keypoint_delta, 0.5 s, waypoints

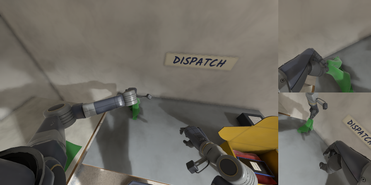R 227 516 227, -3 95 32, -21 -32 93, 14, tips 14 27 124, 15 68 125, 6 43 74, -10 40 66, -21 39 60. L -36 520 508, -1 97 25, 2 25 -97, 0, tips 15 -38 125, 17 -52 126, 6 -45 63, -10 -43 56, -22 -42 51. Base. Head 10 42. Camera 686, 0 67 74, 100 0 0

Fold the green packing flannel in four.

R500500500499498504501501496t500500500i500500500m500500500r500500499l500500500 L510436455515491535521485532t502484494i502515495m500500500r500500500l500500500 B500500500
